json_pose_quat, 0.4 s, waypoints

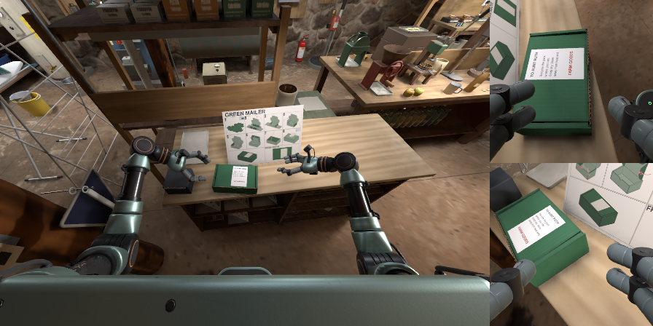R 553 -174 1037, 38 75 -54, 82 -54 -18, 58, tips 0 -38 145, 12 37 146, -12 37 147. L 519 171 1051, 7 -77 -63, -98 6 -18, 60, tips 0 40 145, 12 -38 146, -12 -38 146. Base. Head 0 53. Camera 129 1 1618, 60 0 -80, 0 -100 0
{"right": {"position": [0.553, -0.174, 1.037], "rotation": [0.294, -0.792, -0.376, -0.381], "gripper": 0.058, "thumb": [0.000, -0.038, 0.145], "index": [0.012, 0.037, 0.146], "middle": [-0.012, 0.037, 0.147]}, "left": {"position": [0.519, 0.171, 1.051], "rotation": [0.250, 0.593, -0.682, 0.347], "gripper": 0.060, "thumb": [0.000, 0.040, 0.145], "index": [0.012, -0.038, 0.146], "middle": [-0.012, -0.038, 0.146]}, "base": [0.000, 0.000, 0.000], "head": [0.000, 0.926]}

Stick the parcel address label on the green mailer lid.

{"right": {"position": [0.552, -0.174, 1.038], "rotation": [0.294, -0.792, -0.376, -0.382], "thumb": [0.000, -0.039, 0.146], "index": [0.012, 0.038, 0.146], "middle": [-0.012, 0.038, 0.146]}, "left": {"position": [0.518, 0.170, 1.051], "gripper": 0.061, "thumb": [0.000, 0.040, 0.146], "index": [0.012, -0.038, 0.147]}}
